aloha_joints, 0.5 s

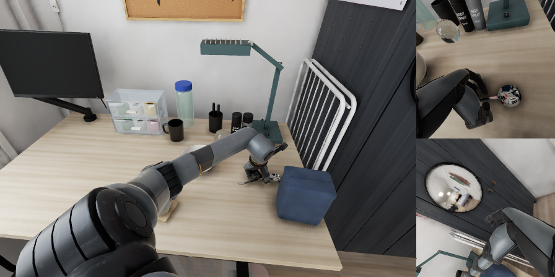R joints 20 48 -10 120 -131 42 -71, 578 -63 371, 37 93 -7, 89 -38 -24, 96, tips 17 -13 122, 29 106 124, 6 107 125, -18 107 121. L joints 29 44 -16 66 -145 76 -94, 634 361 7, 13 -42 -90, -23 -89 38, 8, tips 17 -30 108, 25 -63 109, 6 -44 75, -13 -40 67. Torso joints 620. Camera 105 67 650, 51 61 -60, 77 -64 0
[0.499, 0.766, -0.283, 1.150, -2.528, 1.323, -1.637, 0.08, 0.017, -0.030, 0.108, 0.025, -0.063, 0.109, 0.006, -0.044, 0.075, -0.013, -0.040, 0.067, 0.353, 0.843, -0.175, 2.102, -2.290, 0.725, -1.231, 1.00, 0.017, -0.013, 0.122, 0.029, 0.106, 0.124, 0.006, 0.107, 0.125, -0.018, 0.107, 0.121, 0.620]

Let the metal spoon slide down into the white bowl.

[0.504, 0.764, -0.285, 1.140, -2.527, 1.319, -1.640, 0.09, 0.017, -0.029, 0.107, 0.025, -0.064, 0.109, 0.006, -0.044, 0.075, -0.013, -0.040, 0.066, 0.355, 0.842, -0.177, 2.099, -2.290, 0.725, -1.231, 1.00, 0.017, -0.013, 0.122, 0.029, 0.106, 0.124, 0.006, 0.107, 0.125, -0.018, 0.107, 0.121, 0.620]
